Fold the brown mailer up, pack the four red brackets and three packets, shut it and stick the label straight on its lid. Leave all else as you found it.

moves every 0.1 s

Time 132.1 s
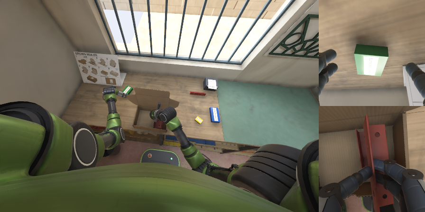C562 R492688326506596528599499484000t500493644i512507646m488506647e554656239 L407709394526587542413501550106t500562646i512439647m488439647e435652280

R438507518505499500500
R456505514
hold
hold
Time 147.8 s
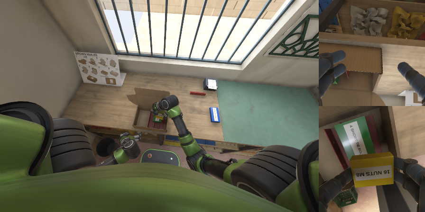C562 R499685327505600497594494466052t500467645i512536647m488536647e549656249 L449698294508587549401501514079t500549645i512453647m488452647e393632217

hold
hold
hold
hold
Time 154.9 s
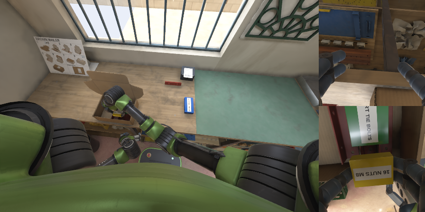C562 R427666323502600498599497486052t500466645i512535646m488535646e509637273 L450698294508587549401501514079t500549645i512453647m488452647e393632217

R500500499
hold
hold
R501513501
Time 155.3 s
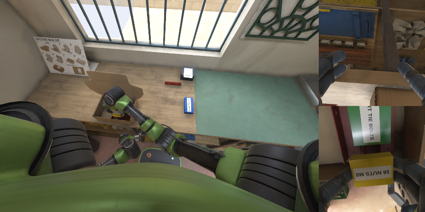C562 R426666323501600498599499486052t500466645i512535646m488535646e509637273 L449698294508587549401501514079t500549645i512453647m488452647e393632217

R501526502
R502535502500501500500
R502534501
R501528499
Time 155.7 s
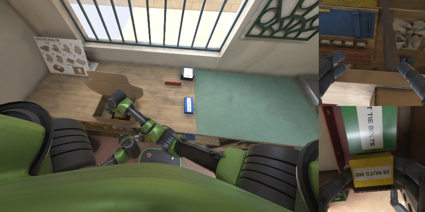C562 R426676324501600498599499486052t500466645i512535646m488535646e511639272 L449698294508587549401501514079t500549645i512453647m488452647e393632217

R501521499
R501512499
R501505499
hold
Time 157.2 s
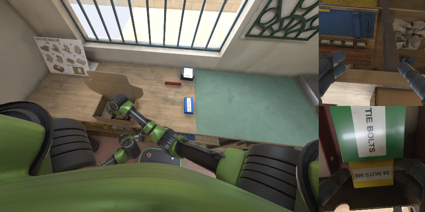C562 R427682324501600498599499485068t500457645i512542647m488542647e512640271 L449698294508587549401501514079t500549645i512453647m488452647e393632217

R501495499
R501487499
R500476498
R500465496
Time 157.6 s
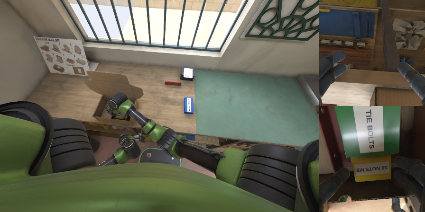C562 R427679324500600498599499485068t500457645i512542647m488542647e512639271 L449698294508587549401501514079t500549645i512453647m488452647e393632217

R499465495
R500476496
hold
hold
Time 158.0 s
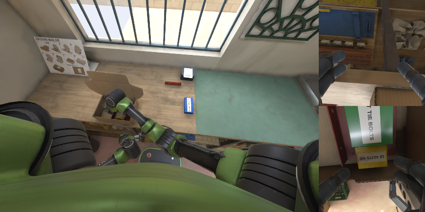C562 R426670323500600498599499485068t500457645i512542647m488542647e510638272 L449698294508587549401501514079t500549645i512453647m488452647e393632217

hold
hold
R522489503501499499500t500492501i500508500m500508500 Lt500491500i500508500m500508500
R543479507503498499500t500483501i500517500m500517500 L502500499499501501500t500487500i500512500m500511500
R562477510505498498500t500482500i500518500m500518500 L506502499494506506500t500488500i500512500m500511500
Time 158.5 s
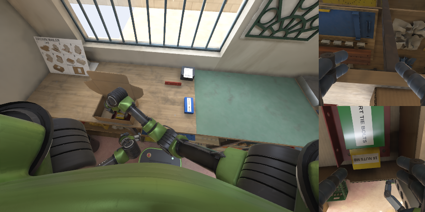C562 R432667324501600500599499486082t500450646i512549647m488549647e513640272 L450698294508587548401501515067t500542645i512458647m488458647e393632217

R569483510505498498500 L512503499488512512500t500488500i500512500m500512500
R572490510505498498500 L516503500484517516500t500497500i500502500m500503500
R572495509505498499500 L518502502482519517500t500492499i500506499m500506499
R572499510505499499500 L520496506481520516500t500497500i500503500m500504500
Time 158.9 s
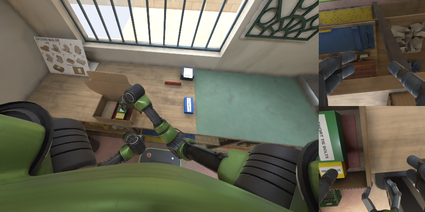C562 R452663328502600505599499488106t500438645i512560647m488560647e525647268 L453699294502593535405491529050t500533645i512467647m488466647e400639221

R572501511505499498500 L524489510481521515500t500496500i500505500m500505500
R572503513504499498500 L529479519483523513500t500497500i500502500m500503500
R572504515504499498500 L533470529485524511500t500487497i500510498m500510498
R571505516504500499500 L535464539487524508500t500497500i500503500m500503500
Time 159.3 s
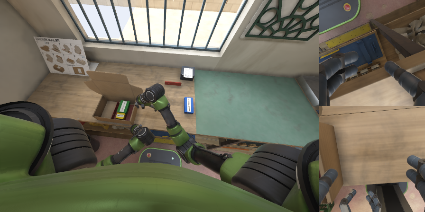C562 R480663333503599512599498490106t500438645i512561647m488561647e538652264 L462694300491599514420485558036t500526645i512472646m488472646e415648228

R571505517504500499500 L536462546489523506500t500503501i500500501m500500501
R570505517505500499500 L535463551491521504500i500497501m500497501
R570505517505500499500 L534465554492520502500t500504501
R570505517505500499500 L532467556493519501500
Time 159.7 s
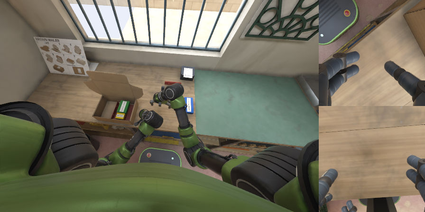C562 R503665339503599517599499490106t500438645i512561647m488561647e546654259 L474681316488599504438490578038t500528645i512473647m488473647e435655242

R570505517505500498500 L531470558494519500500
R570505516505500498500 L530473560495518499500
R569505516505500499500 L529476561496517498500
R569506515505500499500 L529480562497517497500
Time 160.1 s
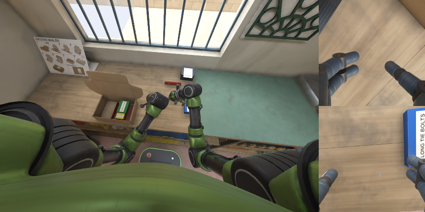C562 R527667345504597522599498490106t500438645i512561647m488561647e552655256 L485672337489599498457496590039t500529646i512473647m488473647e451656261

R570506515506500499500 L529483563498516496500
R570507515507500500500 L529487564499515495500
R566508514507500500500 L528490564499515494500
R546506510506500500500 L528493565500514493500
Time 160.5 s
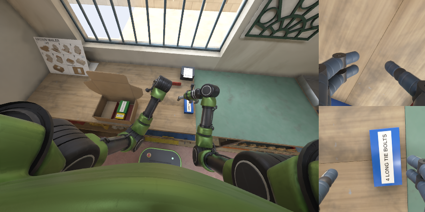C562 R551670351503595530600500490106t500438645i512561647m488561647e556655256 L495667359493600497474501597039t500529646i512473647m488473647e462651279

L527496565500514492500
R507500501 L527500565501513491500
L527502565501513491500
L527505564502513490500
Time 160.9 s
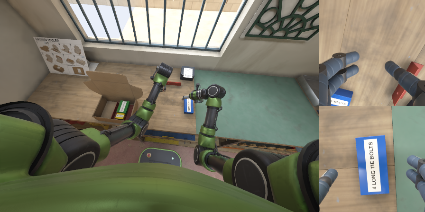C563 R557670352503595532600500490106t500438645i512561647m488561647e557655256 L504667382501600497491503599039t500529646i512473647m488473647e467643295

L528507564502513489500
L528511563502513488500
L526513559502513488500
L518510541502509490500
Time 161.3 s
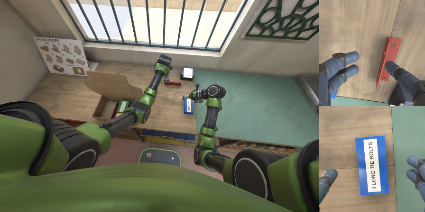C563 R557670352504595532600500490106t500438645i512561647m488561647e557655256 L513669401511599496505503600039t500529646i512473647m488473647e471631311

L509506520
hold
R499499498
hold
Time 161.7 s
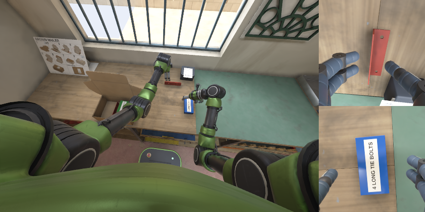C563 R557670352504595532600500490106t500438645i512561647m488561647e557655255 L517671409518598497511501599039t500529646i512473647m488473647e471627314

L500500499
hold
hold
R498499499
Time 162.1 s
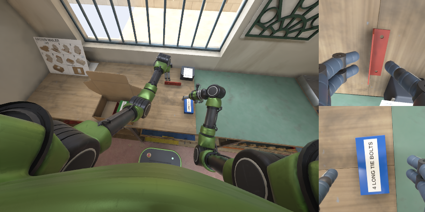C563 R557671352504595532600500490106t500438645i512561647m488561647e557655255 L517672409518598497511501599039t500529646i512473647m488473647e471628314

hold
hold
hold
R499517495t500505500i500496500m500496500 L513511497t500495500i500504500m500505500
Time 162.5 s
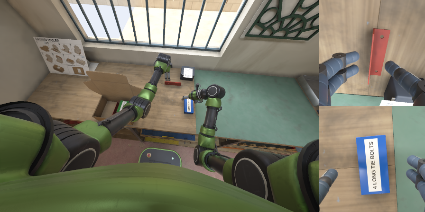C563 R557670352504595532600500490106t500438645i512561647m488561647e557655255 L517672409518598497511501599039t500529646i512473647m488473647e471628314

R498534490t500506500m500495500 L525523495i500505500
R499544490i500495500 L530531494t500495500i500505500m500505500
R500542494t500506500i500495500m500495500 L525531495t500495500i500505500m500506500
R500536500t500506500i500495500m500495500 L516530496t500495500i500505500m500505500
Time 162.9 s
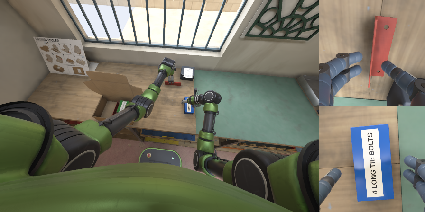C563 R557683350503595532600500490095t500444645i512556647m488556647e556656249 L525681408518598497511501599028t500523646i512478647m488478647e475626314

R500530504t500506500i500495500m500495500 L509528497t500495500i500505500m500506500
R499520504t500506500i500495500m500495500 L504519498t500495500i500505500m500506500
Rt500506500i500495500m500495500 Lt500495500i500505500m500506500
Rt500506500i500495500m500495500 Lt500495500i500505500m500506500
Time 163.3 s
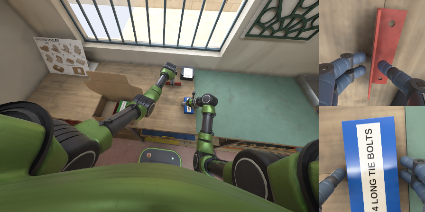C563 R557691351504595532600500490081t500452645i512550647m488550647e556656248 L528688407518598497511501599015t500517646i512484647m488485647e477624315

Rt500506500i500495500m500495500 Lt500495500i500505500m500506500
Rt500505500i500495500m500495500 Lt500495500i500505500m500506500
Rt500505500i500495500m500495500 Lt500495500i500505500m500506500
Rt500505500i500495500m500495500 Lt500495500i500505500m500506500
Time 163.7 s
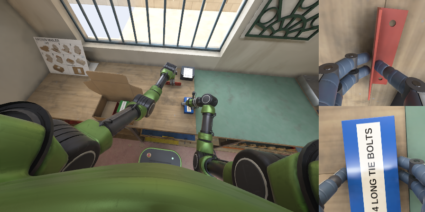C563 R557691351504595532600500490070t500458645i512544647m488545646e556656248 L528688408518598497511501599003t500511646i512489647m488492647e477624315

Rt500501500i500495500m500495500 Lt500499500i500505500
Ri500499500m500495500 Li500505500m500501499
Rt500501500m500499500 Lt500489495i500506497m500509495
Rt500512499i500492500m500492500 Lt500479489i500512493m500516492
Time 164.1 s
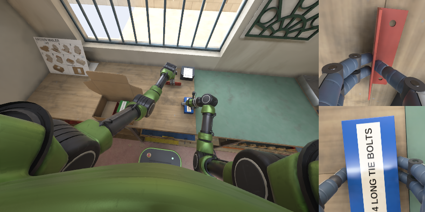C563 R557691351504595532600500490068t500458645i512543647m488543646e556656248 L528688407518598497511501599000t500510646i512493647m488493647e477624315

Rt500523496i500483498m500484499 Lt500473484i500518490m500521489
Rt500530493i500477497m500478497 Lt500475485m500521489
Rt500528493i500477496m500478497
Rt500528492i500475495m500476496 L499497500
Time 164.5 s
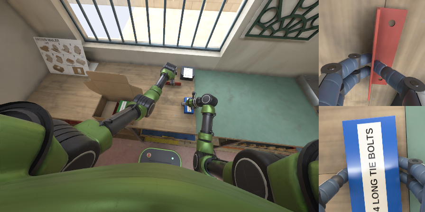C563 R557691351504595532600499490064t500462645i512542647m488542646e556656248 L528688407518598497511501599000t500508645i512494646m488494647e477624315

Rt500528493i500475496
hold
L499498499
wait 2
R500489500 L499481499
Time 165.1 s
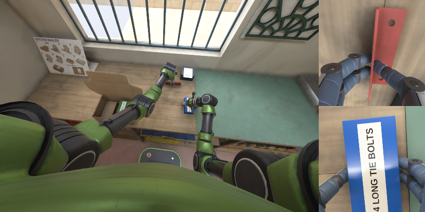C563 R557691351504595532600499490064t500462645i512542647m488542646e556656248 L528688408518598497511501599000t500508645i512493646m488494647e477624315

R500478500 L498464496
R500468500 L491457483499496501500
R499466499 L484462466498493502500
R499475499 L476471449497490502500
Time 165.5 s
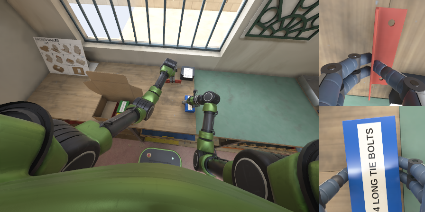C563 R557683351503595532600500490064t500462645i512542647m488542646e556656249 L525677403517598497507502600000t500508645i512493646m488494647e475629310

R499486499 L471478440496488502500
L468483434496488502500
L466485433496488503500
L465485433496489503500
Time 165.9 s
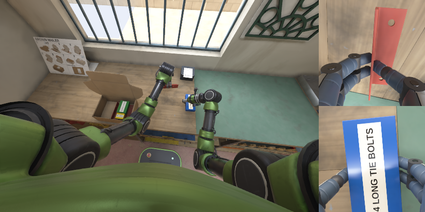C563 R557680351503595532600500490064t500462645i512542647m488542646e556656251 L516670382516599496494505600000t500508645i512493646m488494647e468642295

L464486434496489503500
L461486435496489503500
L459487436496489503500
L455487439496489503500
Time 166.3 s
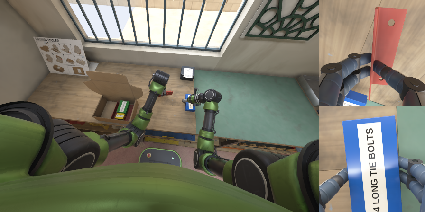C563 R557680351503595532600500490064t500462645i512542647m488542646e556656251 L503665361514599495480508598000t500508645i512493646m488494647e461650281

L452488442497489503500
L446489448497489503500t500477487i500518490
L441489453498488504500
L436490461498487504500
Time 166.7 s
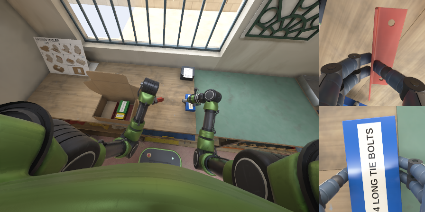C562 R557680351503595532600500490064t500462645i512542647m488542646e556656251 L485662343512599494467510594000t500508645i512493646m488494647e452655267

L432491469498486505500
L429492477498485505500
L427493483499484505500
L426493490499481504500
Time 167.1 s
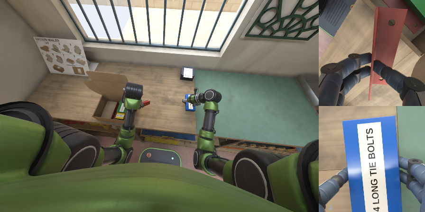C562 R557680351503595532600500490064t500462645i512542647m488542646e557656251 L462659334508599494451509587000t500508645i512493646m488494647e446656258

L425494495500479504500
L424497500500476504500
L424500502501474503500
L424502503503471503500
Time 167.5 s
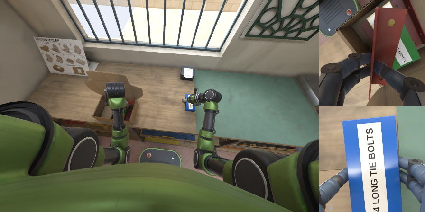C562 R557680351503595532600500490064t500462645i512542647m488542646e557656252 L440658333507600496433508573000t500508645i512494646m488494647e445656257

L426504503505470502500
L429505504507468502500
L433505506508468501500
L441505510510468501500
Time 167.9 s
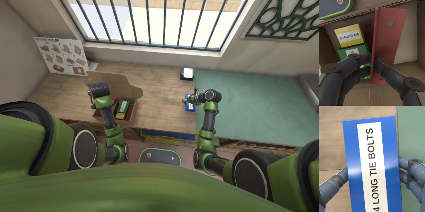C562 R557680351504595532600500490064t500462645i512542647m488542646e557655251 L412659335506600505409503541000t500508645i512493646m488494647e443656259

L450505514510470500500
L467504511508478501500
L482502506
L494500501
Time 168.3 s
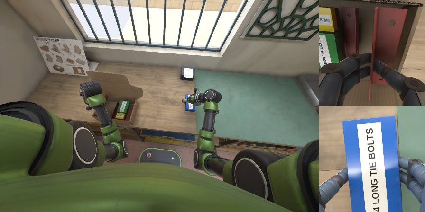C563 R557680351504595532600500490064t500462645i512542647m488542646e557655251 L400661339504599516401501516000t500508645i512493646m488494647e441656262

hold
hold
hold
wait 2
L501500499
